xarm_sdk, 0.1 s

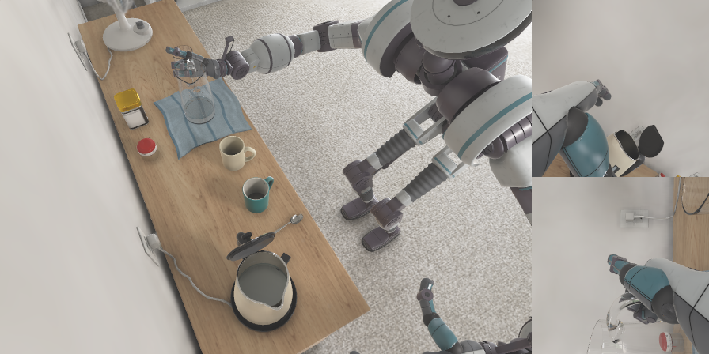R 705 -509 177, 59 62 52, 78 -59 -19, 0, tips 84 118 98, 31 59 98, 7 53 90. L 618 424 313, 20 -96 -17, -98 -21 0, 119, tips 21 44 130, 30 -160 131, 6 -160 132. Camera 870 424 1011, -23 -45 -86, -89 46 0
right.set_servo_cartesian([705.3, -509.3, 177.2, -20.3, -56.6, -110.0])
right.set_gripper_position(0)
right.move_thumb(84.1, 117.7, 98.5)
right.move_index(31.2, 58.7, 98.2)
right.move_middle(6.7, 53.5, 90.1)
left.set_servo_cartesian([617.9, 423.6, 312.7, -179.1, -80.0, -78.9])
left.set_gripper_position(850)
left.move_thumb(21.1, 44.0, 130.2)
left.move_index(30.1, -159.6, 130.5)
left.move_middle(5.7, -160.4, 131.7)

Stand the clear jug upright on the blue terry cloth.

right.set_servo_cartesian([705.4, -509.5, 176.9, -20.9, -56.3, -109.6])
right.move_thumb(83.4, 118.0, 98.6)
right.move_index(33.0, 96.3, 128.6)
right.move_middle(6.9, 103.2, 136.7)
left.set_servo_cartesian([617.9, 423.7, 312.7, -179.1, -80.0, -78.9])
left.move_thumb(21.4, 43.9, 130.0)
left.move_middle(5.8, -160.2, 130.9)
